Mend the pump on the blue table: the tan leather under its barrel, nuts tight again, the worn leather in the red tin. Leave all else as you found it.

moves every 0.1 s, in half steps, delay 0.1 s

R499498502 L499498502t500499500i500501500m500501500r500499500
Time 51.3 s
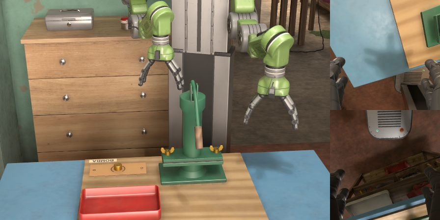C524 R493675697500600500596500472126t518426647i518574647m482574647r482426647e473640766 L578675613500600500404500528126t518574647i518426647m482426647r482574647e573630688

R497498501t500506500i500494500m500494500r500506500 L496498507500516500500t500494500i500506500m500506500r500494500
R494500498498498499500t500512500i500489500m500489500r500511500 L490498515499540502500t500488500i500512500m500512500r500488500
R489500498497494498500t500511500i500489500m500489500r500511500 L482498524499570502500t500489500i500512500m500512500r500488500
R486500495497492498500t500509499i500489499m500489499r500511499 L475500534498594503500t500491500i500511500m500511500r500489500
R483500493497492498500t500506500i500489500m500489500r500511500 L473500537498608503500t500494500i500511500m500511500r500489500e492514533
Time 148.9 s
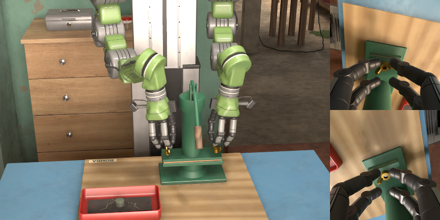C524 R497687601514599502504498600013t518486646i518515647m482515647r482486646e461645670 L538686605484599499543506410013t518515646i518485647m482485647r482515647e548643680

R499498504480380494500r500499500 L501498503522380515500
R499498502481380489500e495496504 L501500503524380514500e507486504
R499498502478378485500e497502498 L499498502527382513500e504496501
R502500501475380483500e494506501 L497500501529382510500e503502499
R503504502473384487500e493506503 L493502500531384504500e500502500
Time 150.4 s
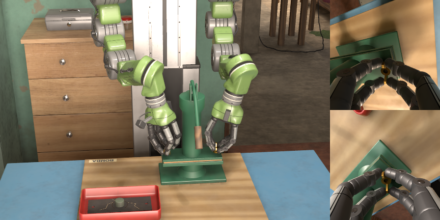C524 R499691602518598501440510580000t518491647i518507646m482512646r482495646e460648671 L537691605476597498589521459000t518506646i518490647m482493646r482510646e549647681

R502498504520620509500m500485493r500514492 L498496503475618483500i500517492
R501498503519620503500m500486494 L498496503477618487500i500516493r500485493
R501496503520620499500t500512495 L498498503480618491500
R499496504522618493500i500485493 L499498504481618497500
R499498504522618488500e496510495 L501498503480620501500i500515494r500484492e501510496
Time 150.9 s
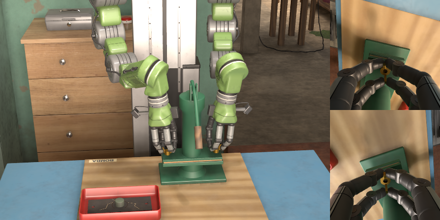C524 R499692601517599502542491590000t518492647i518507646m482510646r482495645e461651670 L537691605486599499506500400000t519506645i518491646m482494646r482509647e547653679

R499498504525618488500e488492507 L501498503478620507500
R499496504527614489500 L502498504476616510500
R502496504526604491500 L502498504478604512500
R502494504522588496500t500509496i500487494m500489495r500509495 L501494503481588511500t500492497i500510496m500511495r500487494
R504482505514548497500t500503499i500496498m500496499r500503499 L501482503490550508500t500497499i500503499m500504499r500496498
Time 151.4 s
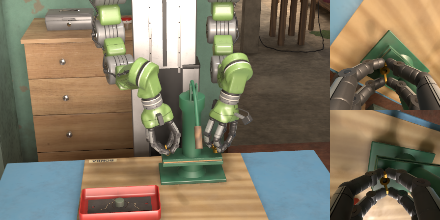C524 R498692602526597502596474514000t518492647i518507647m482511646r482496644e459653671 L537691605478598498422481440000t519507646i518492646m482494646r482509647e549656679

R503468502501504498500t500500499i500501500m500501500r500499501 L501470503499504502500t500500499i500499500m500499500r500501500
R499466502486450500500t500500499i500502500r500499500 L502468504511450495500t500501499i500499500m500499500r500501500
R495476504476410503500t500500499i500503500m500503500r500500499 L506478506520408492500t500502499i500499499m500498499r500503500
R493492503473388508500t500495500i500507500m500506500r500494500 L507492504523386491500t500506500i500494500m500492500r500506500
R496498499473382511500t500494500i500507500r500492501 L504498501523380491500t500506501
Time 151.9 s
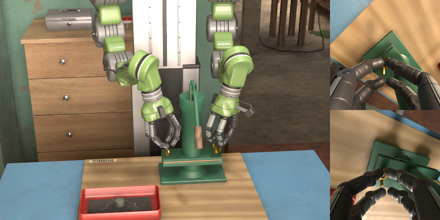C524 R498686602524597502584479550003t518490647i518509646m482512646r482494645e459650670 L538686605482598498449489415003t519509645i518490646m482492646r482511647e548651679

R498500499475378512500m500503500 L503502499522380496500t500505501m500494501
R499500502477378509500m500500501r500495501 L500500500520380499500i500498501
R499498502479378505500 L502498501520378506500
R499498504480378501500 L501498503519378511500m500499500
R499498504479380495500 L502498504522380515500
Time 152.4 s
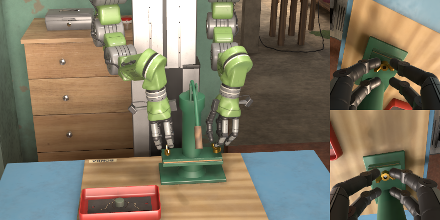C524 R497687601515599502482501598014t518485647i518515647m482515647r482485646e460642671 L538686605482598499562510422014t519515646i518485647m482486647r482515647e548643681

R501498503478380490500 L501498503525380517500
R500498500478380485500e495498504 L499498502527382513500e506484502
R500500500477380484500 L497500501530382508500e503498499
R502502501473384487500 L493502500529384503500e499504497
R508504503473392489500 L490504501527394499500
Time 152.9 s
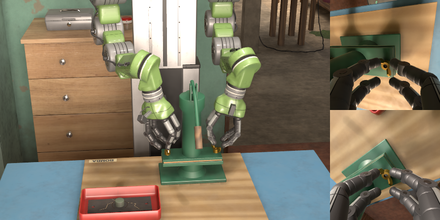C524 R498687601524597502407523529015t518485647i518515647m482515647r482485646e458641672 L538687605474597498594526521014t519515646i518485647m482485646r482515647e549640682

R505504503483432493500 L491504503518434498500e497500498
R501500503492474497500 L496500502507474500500
hold
hold
R501516503498492499500t500503500i500497500m500497500r500502500 L501516503503492499500t500498500i500503500m500503500r500497500
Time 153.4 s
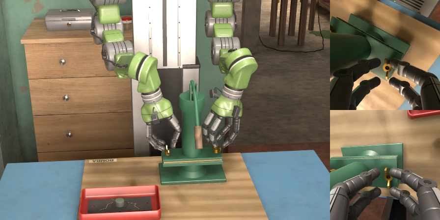C524 R499687602526596502404526498015t518485647i518515647m482515647r482485646e458641673 L537687605475597498584522549014t519515646i518485647m482485646r482515647e549640682

R501528503497488501500t500505500i500495500m500494500r500504500 L501528503504488498500t500495500i500505500m500505500r500495500
R499524502503514502500t500505500 L499524502496514499500i500505500
R500506500512548503500t500505500i500495500m500499499r500504500 L499508502486552503500t500495500i500505500m500505500r500495500
R502500501520580506500t500505500i500495500m500500499r500504500 L501500503476586503500t500496500i500500499m500505500r500498500
R503498502523600508500t501500500i500495500r500504500e507500497 L501498503471606500500t500496500i500500499m500505500r500499500
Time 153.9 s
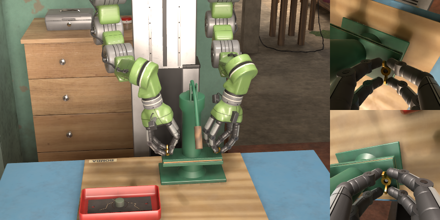C524 R499691602525597502405524517004t518490647i518510647m482512647r482489646e458643673 L537691605475597499592525530004t519509646i518489647m482490647r482511647e549643682

R502500504523610513500t500499500i500495500r500504501 L501498503470614494500i500502499m500503500r500498499
R502500504522612515500i500500499r500504500 L499498502471616490500t500497498i500510497m500506497r500492496
R501498503520614513500t500506498i500496498m500495498r500503498 L499498502473616487500t500493496i500518493m500513493r500483493
R501498503519612511500t500513494i500489494m500486494r500511493 L497498501477616484500t500488493i500525488m500520488r500476488
R501498503518612505500t500518491i500480489m500479490r500518489 L499498502478618485500t500487493m500521488
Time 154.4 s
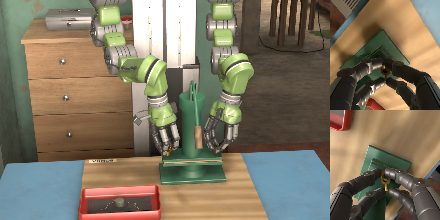C524 R499692602515599501463505593001t518489647i518507646m482513646r482494646e460644672 L537691605480598499572514432000t519506645i518490646m482494646r482509646e549648681

R501498503517614500500t500518491i500478488m500480490r500520489 L499498502480618491500r500479489
R501496503519614493500m500481491r500519490 L501498503479618495500
R499496502521610490500 L501498503480618501500
R498496503521600490500 L502498504479618505500i500521490
R499496504518586491500r500518490 L502498504478616512500
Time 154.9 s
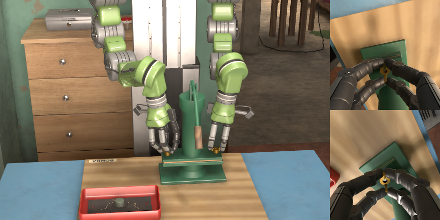C524 R499692601519598502558487581000t518491646i518506646m482510646r482496645e460649671 L537692605485599499474495404000t519506645i518491646m482494646r482509646e547653679

R501496503512552493500 L502498504478606512500
R502496504 L502494504479590510500t500490495i500515493m500515492r500483492
R502496504 L501482503488548507500t500496498i500505498m500505497r500494497
L501468503499504502500t500500499i500499500m500499500r500500499
Ri500477487 L503464502509450497500t500500499i500499500m500498500r500501499
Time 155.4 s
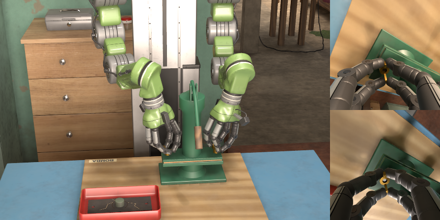C524 R499692601523597502579480557000t518492646i518506646m482510646r482496645e459651671 L537691605477597498419480445000t519507646i518491646m482494646r482510647e549657679

L507476504520408492500t500501499i500498499m500498500r500503500
L507494504524386490500t500507501i500494501m500492501r500506501
L503498502523382491500t500507502i500495501
L502500501522380496500t500506501i500496501m500494501
L503498502519380501500m500497500r500502500
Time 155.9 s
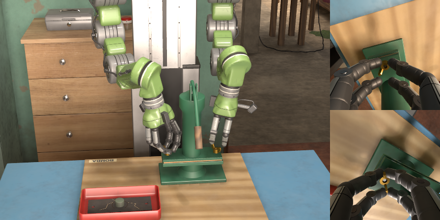C524 R499692601523597502579480557000t518492646i518506646m482510646r482496645e459651671 L538686605485599499490497401011t519513646i518486646m482487646r482514647e548649679

L503498502518380505500
L502500504519380511500m500499500
Re501500498 L502500504523380516500e507466507
L502498504525380517500
L501498503527382513500e506488502
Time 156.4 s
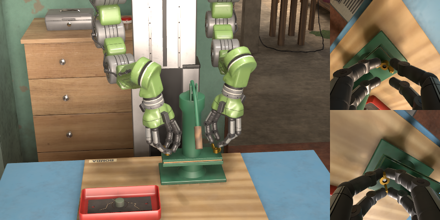C524 R499692601523597502579480557000t518492646i518506646m482510646r482496645e459651671 L538686605477597499587520456014t519515646i518485646m482485646r482515647e549640682

Re500496500 L498500503530382508500e504508498
Ri500476486r500517491 L493500500529386503500
L490506501527394499500t500498500i500503500m500502500r500497500e497502498
L492520504521424497500t500496500i500505500m500505500r500495500e496510499
L498526503511458498500r500495500e498514499
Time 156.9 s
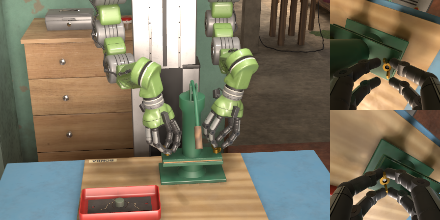C524 R499692601523597502579480557000t518492646i518506646m482510646r482496645e459651671 L537688605475597498586523545012t519514646i518486647m482486647r482514647e549640682

Re500492500 L501520503503488499500t500496500i500505500m500505500r500495500e500512500
R502496504501502498500 L501508503497508501500t500496500i500505500m500505500r500495500
R502496504504518498500 L501500503492524502500t500496500i500501500m500505500r500499500
R502496504509536497500 L501500503489536502500t500496500i500500499m500505500
R502496504512550496500 L501500503488546504500t499499500i500506498m500504499r500494498
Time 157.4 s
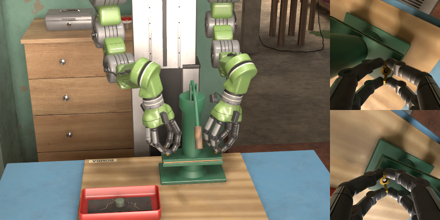C524 R498692601524597502586478546000t518491646i518506646m482510646r482496645e459651671 L537691605475597498588524541002t519507646i518489647m482493647r482511647e549643682

R502496504515552496500 L501500503486548503500t499494497i500517493m500511494r500484493
R502496504509534497500 L501500503492532502500t500489494i500525488m500519489r500475488
Rr500515492 Lt500486492i500525487m500522487r500474486
Lt500487493
Lr500476487
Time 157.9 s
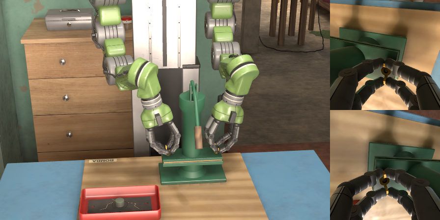C524 R498692601526596501594474521000t518491646i518506646m482510646r482496644e459653671 L537691605473596499595526519000t519506645i518492646m482494647r482508647e549644682

hold
hold
L502498504
Ri500475485r500515494
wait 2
L502498504491528499500
L502498504482556498500
L502498504482560498500
L501498503485550497500
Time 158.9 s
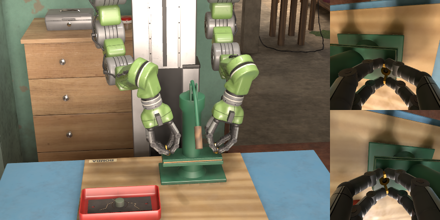C524 R498692601526596501594474521000t518491647i518506646m482510646r482496645e459653671 L537691605474596499597526499000t518506645i518491646m482494647r482509647e549645682

L501498503489530498500
hold
Ri500475484m500482492 Lt500489495i500523488m500523487
hold
L502498504497504501500
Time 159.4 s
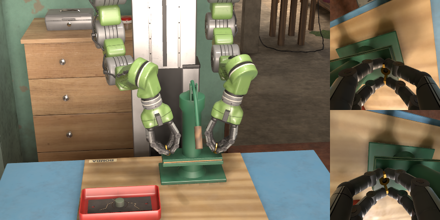C524 R498692602526596501594474521000t518491647i518506646m482510646r482496645e459653671 L537691605475597499594524475000t518505645i518491647m482494647r482508647e549646681

L502498504493520500500
L501498503488536497500
L501498503489528498500
hold
Lt500491496
